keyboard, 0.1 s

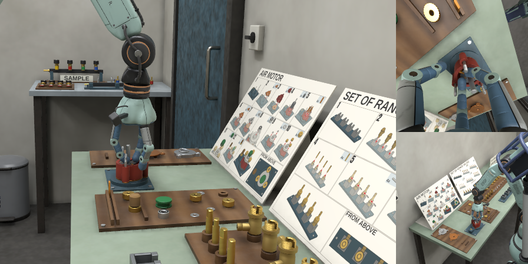R -140 304 1063, -5 100 8, -62 -9 78, 31, tips 0 -42 147, 12 7 147, -12 7 147. Base. Camera 364, 1 22 98, 100 -4 0

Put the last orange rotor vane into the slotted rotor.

> r11
